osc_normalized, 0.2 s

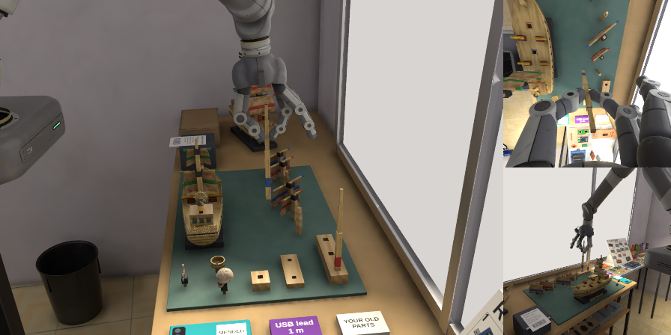R 590 177 270, 10 2 -100, 99 10 10, 2, tips 0 -14 175, 30 94 177, 0 11 177, -30 94 176. Base. Camera 598 -830 668, -4 90 -43, 100 3 -3

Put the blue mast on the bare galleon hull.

[-0.272, 0.117, 0.046, 0.000, 0.000, 0.000, 1.00, 0.000, 0.000, 0.000, 0.000, 0.000, 0.000, 0.000, 0.000, 0.000, 0.000, 0.000, 0.000, 0.000, 0.000, 0.000]
